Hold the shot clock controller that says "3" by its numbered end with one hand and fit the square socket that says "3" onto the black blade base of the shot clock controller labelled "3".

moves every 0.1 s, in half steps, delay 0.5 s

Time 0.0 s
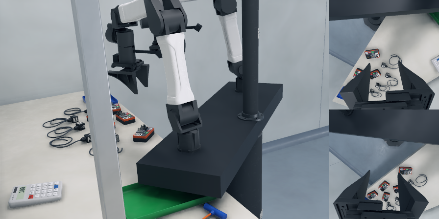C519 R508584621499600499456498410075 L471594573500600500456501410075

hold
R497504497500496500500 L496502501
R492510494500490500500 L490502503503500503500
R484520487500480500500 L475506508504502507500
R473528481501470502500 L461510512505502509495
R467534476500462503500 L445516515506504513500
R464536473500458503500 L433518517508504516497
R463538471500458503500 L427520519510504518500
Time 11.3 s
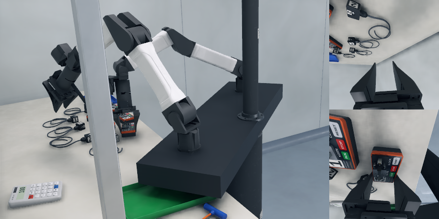C519 R453644602497592460600505503054 L392614595441572537444498417045

R512496493497544500500
R509496495497542500500
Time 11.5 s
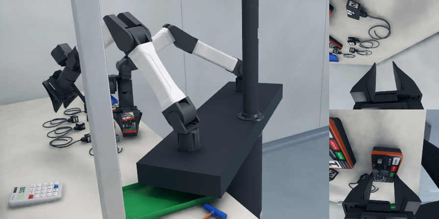C519 R455643601493591460600504492054 L392614595441572537444498417045

R506496498497542500500
R503496497497542500500
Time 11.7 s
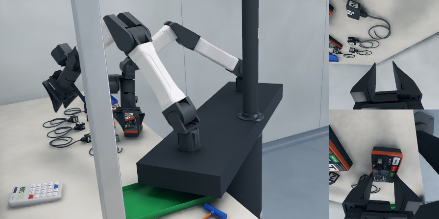C519 R457643600489591460598503479054 L392614595441572537444498417045

R500496497497542500500
R499496498497542500500
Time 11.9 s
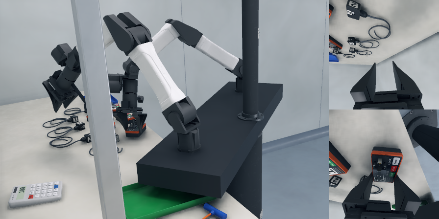C519 R459643599484591462594502466054 L392614595441572537444498417045

R498496501497544500500
R498496501496544498500
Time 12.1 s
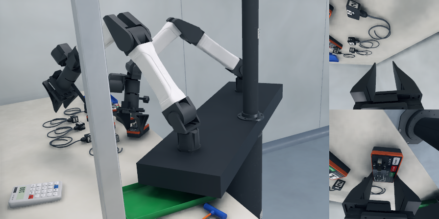C519 R460643599480591464589501453054 L392614595441572537444498417045

R497496503497544500500
R495494504497542500500
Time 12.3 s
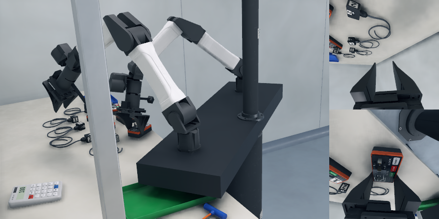C519 R461643599476591466582500442054 L392614595441572537444498417045

R494494508497544500500
R492494506497544500500
